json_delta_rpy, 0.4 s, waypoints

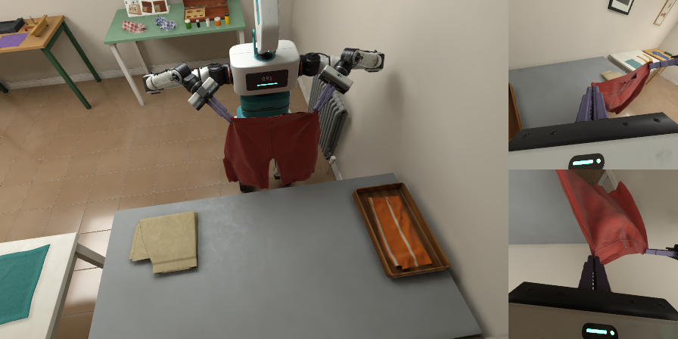R 427 -192 453, 58 65 -49, -50 76 41, 3. L 424 166 452, 65 -63 -42, -52 -77 36, 3. Base. Camera 1174 -156 1143, -58 3 -82, 12 99 -4

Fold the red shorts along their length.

{"right": {"position": {"x": -0.5, "y": -1.1, "z": -85.5}, "rotation": {"roll": 0.0, "pitch": 2.2, "yaw": 0.2}, "grip": 0.00}, "left": {"position": {"x": -0.2, "y": 0.9, "z": -84.6}, "rotation": {"roll": 0.3, "pitch": 2.4, "yaw": -0.5}, "grip": 0.00}, "base": {"forward": 0.2, "left": 0.0, "turn_left": 0.0}}
